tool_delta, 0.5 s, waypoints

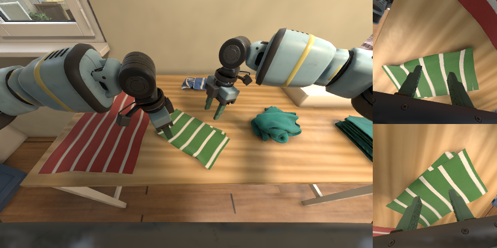R 99 337 345, -15 99 -7, 45 0 -89, 51. L -69 339 260, 14 99 8, -45 -1 90, 48. Base. Head 0 50. Camera 1250, 0 77 64, 100 0 0

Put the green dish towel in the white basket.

R484455503492494447500 L471464504490494447500 B500500500 E500500
